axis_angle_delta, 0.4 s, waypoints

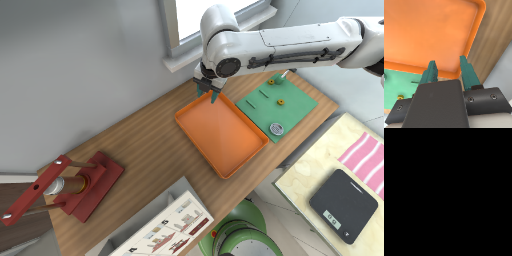R 752 40 166, 0 0 -100, 73 68 0, 46. Base. Head -17 69. Camera 496 178 570, 35 -11 -93, -30 -96 0

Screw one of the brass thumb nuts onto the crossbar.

position: -1.1 -14.9 -1.6; rotation: -0.01 0.01 1.00 0.5
base: 0.0 0.0 0.0
head: 0.0 -0.1
